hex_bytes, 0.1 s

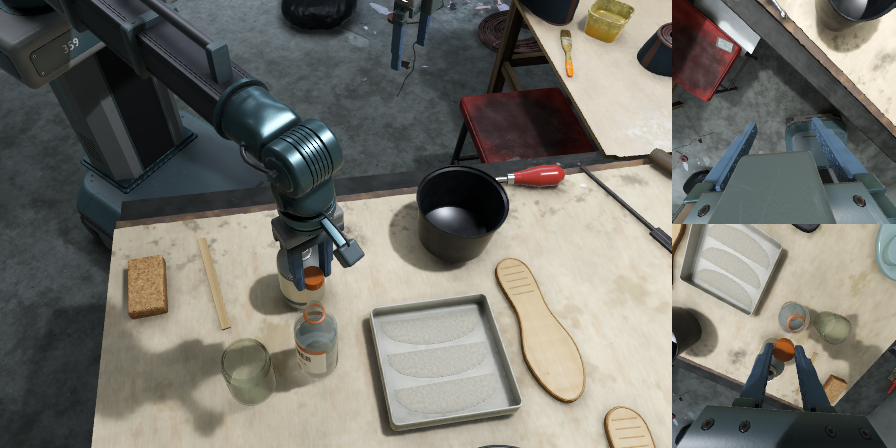R -36 675 401, 0 100 0, -85 0 -53, 31. L 136 675 893, 0 100 0, -60 0 -80, 80. Camera 894, 0 81 59, 100 0 0

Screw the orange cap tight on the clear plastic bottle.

8038037FF8027FE80EFEE800800800800800800000
